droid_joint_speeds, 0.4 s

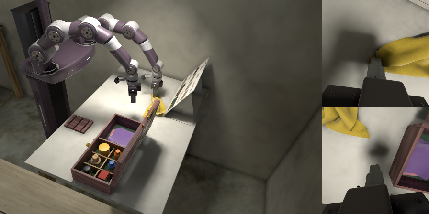R joints -15 41 22 75 -1 38 -10, 530 -67 146, 6 0 -100, 44 -90 3, 0. L joints 2 71 9 63 0 36 7, 569 210 15, 2 0 -100, 17 -99 0, 0. Torso joints 764. Base. Camera 972 -1059 1060, -20 73 -66, 93 35 11

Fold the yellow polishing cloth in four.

[-0.05, 0.21, -0.06, -0.19, 0.00, 0.05, -0.60, 0.99, 0.00, 0.00, 0.00, 0.00, 0.00, 0.00, 0.00, 0.97, 0.000, 0.000, 0.000, 0.000]
